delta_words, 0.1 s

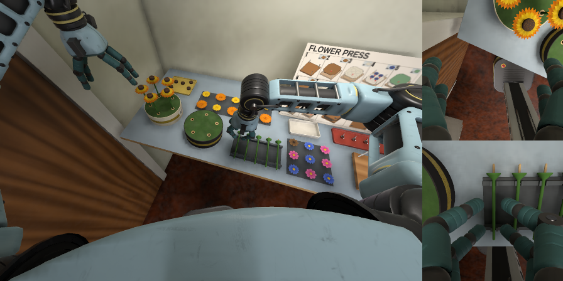R 114 457 303, 4 99 13, 96 0 -28, 18, tips 19 -17 131, 19 17 131, -19 17 131, -19 -17 131. L -299 270 371, 0 100 0, 99 0 14, 112, tips 19 66 131, 19 -66 131, -19 -66 131, -19 66 131. Base. Camera 550, 0 86 51, 100 0 0

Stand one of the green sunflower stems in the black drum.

R right 2 down 32 tipnear 5 tipleft 1 close 1i500500500m500500500r500500500 L right 0
